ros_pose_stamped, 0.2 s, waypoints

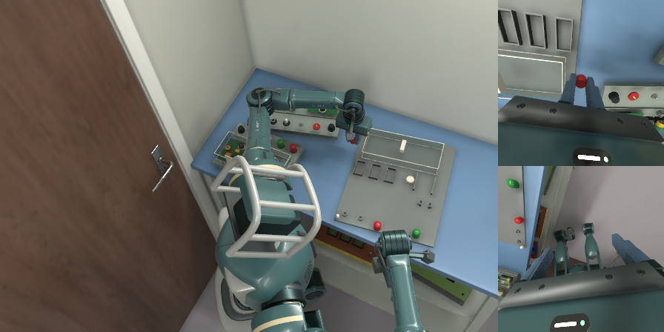R 334 -113 1102, 0 0 -100, 0 -100 0, 110. L 390 444 934, 0 -1 -100, -81 59 0, 19. Base. Camera 93 -585 2477, -4 55 -84, 98 -15 -15
right_pose: {position: {x: 0.3340, y: -0.1132, z: 1.1022}, orientation: {x: -1.000, y: 0.001, z: 0.000, w: 0.001}}
right_gripper: {position: 0.1100}
left_pose: {position: {x: 0.3902, y: 0.4440, z: 0.9343}, orientation: {x: 0.452, y: -0.892, z: 0.003, w: 0.002}}
left_gripper: {position: 0.0192}
base: {forward: 0.0000, left: 0.0000, turn_left: 0.000}

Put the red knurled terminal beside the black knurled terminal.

right_pose: {position: {x: 0.3339, y: -0.1132, z: 1.1023}, orientation: {x: -1.000, y: 0.001, z: 0.000, w: 0.001}}
left_pose: {position: {x: 0.3624, y: 0.4785, z: 0.9350}, orientation: {x: 0.556, y: -0.831, z: 0.003, w: 0.001}}
left_gripper: {position: 0.0005}
